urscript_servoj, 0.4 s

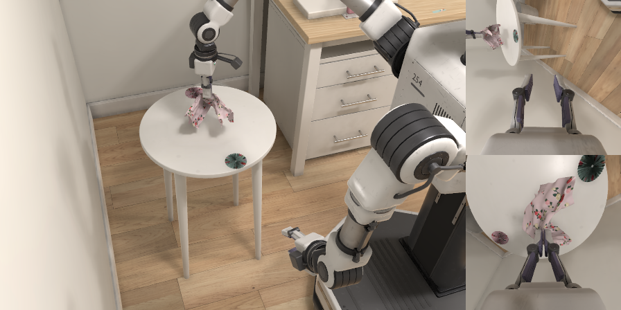R joints 137 37 95 -40 -43 33, 532 -478 770, 0 0 -100, 49 87 0, 2. L joints 123 3 117 88 -50 -78, 484 91 736, 7 -78 -62, -14 61 -78, 40. Torso joints 490. Camera 813 688 1662, -21 -69 -70, -96 29 0
servoj([2.3954, 0.6450, 1.6554, -0.6982, -0.7566, 0.5831]) # right
rq_move(250) # right
servoj([2.1495, 0.0486, 2.0452, 1.5394, -0.8696, -1.3553]) # left
rq_move(149) # left
set_torso([0.490])

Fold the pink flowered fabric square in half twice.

servoj([2.3809, 0.6295, 1.6485, -0.6423, -0.7358, 0.8012]) # right
rq_move(252) # right
